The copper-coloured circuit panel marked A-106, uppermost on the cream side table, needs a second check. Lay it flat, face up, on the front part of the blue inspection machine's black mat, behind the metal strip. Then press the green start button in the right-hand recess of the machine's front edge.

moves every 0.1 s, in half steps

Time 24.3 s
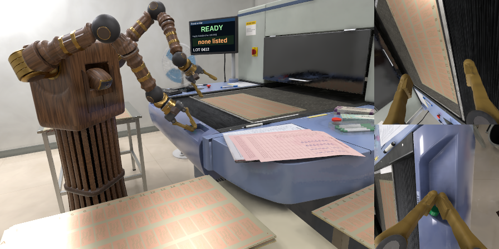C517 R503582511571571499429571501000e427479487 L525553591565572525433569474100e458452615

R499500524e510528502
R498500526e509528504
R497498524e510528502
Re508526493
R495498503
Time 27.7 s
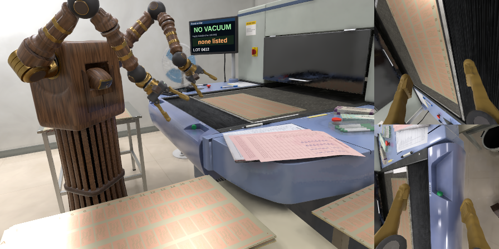C517 R488561507571571499429571501100e415460477 L525554591565572525433569474100e458452615

hold
hold
hold
hold
hold
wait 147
done
